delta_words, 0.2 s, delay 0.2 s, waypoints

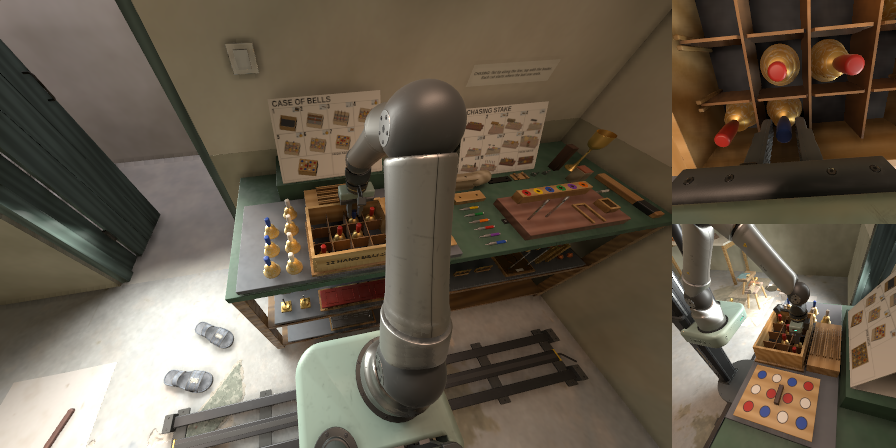R 66 599 539, 0 100 0, -98 0 -18, 26. Camera 702, 0 77 63, 100 0 0

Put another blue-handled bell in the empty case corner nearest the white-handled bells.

R up 15 tipaway 0
